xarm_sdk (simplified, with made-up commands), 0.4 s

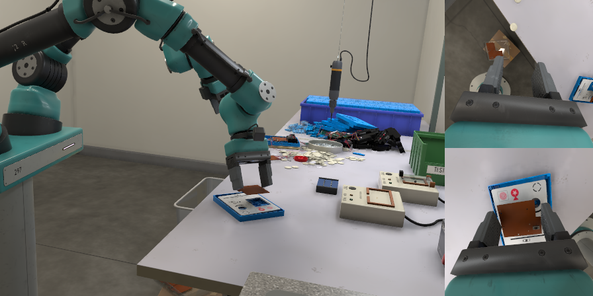R 754 -181 66, 25 -39 -89, -84 -54 0, 67. L 639 166 183, 36 24 -90, 55 -83 0, 48. Camera 787 -1187 384, -11 97 -23, 99 12 6
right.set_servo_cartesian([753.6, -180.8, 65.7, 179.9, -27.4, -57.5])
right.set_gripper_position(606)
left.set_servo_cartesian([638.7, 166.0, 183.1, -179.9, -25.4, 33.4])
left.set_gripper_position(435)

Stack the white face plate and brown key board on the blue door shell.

right.set_servo_cartesian([750.1, -178.7, 51.9, 180.0, -27.4, -57.4])
right.set_gripper_position(554)
